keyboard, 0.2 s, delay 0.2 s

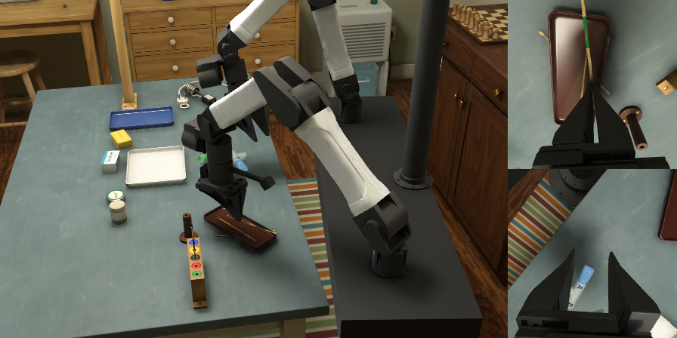R -2 805 1431, 19 96 -22, -71 -2 -70, 40. L -57 886 1190, 0 100 -1, -54 -1 -84, 2. Camera 949, -1 54 84, 100 2 0

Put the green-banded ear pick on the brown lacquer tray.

L> a6 f5 w18 e4 x2
